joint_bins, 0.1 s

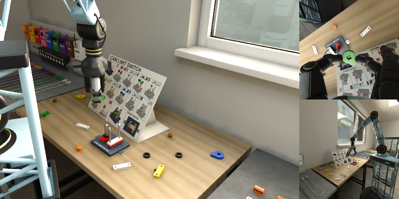R joints 69 14 19 132 -8 35 -35, 344 -356 185, 0 0 -100, 99 -16 0, 33, tips 0 -30 158, 30 99 175, 0 27 161, -30 96 176. Torso joints 550. Camera -610 -166 636, 83 -37 -43, -39 -92 3

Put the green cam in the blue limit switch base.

136 127 131 129 127 128 95 30 128 128 128 128 128 128 128 128 128 128 128 128 128
